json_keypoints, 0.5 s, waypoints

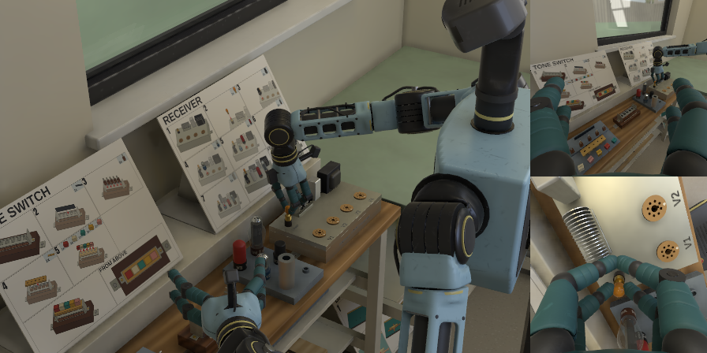R 543 -313 104, -9 -17 -98, -85 53 -1, 0, tips 19 -7 128, 19 4 127, -19 12 130, -19 -12 130. L 361 375 420, 63 -77 -7, -78 -63 -2, 112, tips 19 66 131, 19 -66 131, -19 -66 131, -19 66 131. Base. Camera -176 1293 1241, 38 -77 -52, -90 -43 -2
{"right": {"points": [553.5, -292.7, 221.8, 551.0, -318.3, 104.1, 534.1, -307.6, 103.9], "thumb": [18.6, -6.7, 127.7], "index": [18.6, 3.9, 126.9], "middle": [-18.6, 12.3, 130.5], "ring": [-18.6, -12.0, 130.0]}, "left": {"points": [285.8, 468.1, 428.9, 310.0, 333.8, 418.8, 412.4, 416.5, 422.0], "thumb": [18.6, 66.1, 131.0], "index": [18.6, -66.1, 131.0], "middle": [-18.6, -66.1, 131.0], "ring": [-18.6, 66.2, 131.0]}, "base": [0.0, 0.0, 0.000]}

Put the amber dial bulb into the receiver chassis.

{"right": {"points": [557.8, -297.1, 221.3, 532.8, -303.3, 103.7, 537.6, -283.3, 103.4], "thumb": [18.6, -7.4, 128.2], "index": [18.6, 3.6, 126.1], "middle": [-18.6, 0.3, 125.7], "ring": [-18.6, -1.2, 125.5]}, "left": {"points": [285.9, 468.4, 428.7, 310.0, 334.1, 418.6, 412.4, 416.8, 421.9]}, "base": [0.0, 0.1, 0.000]}
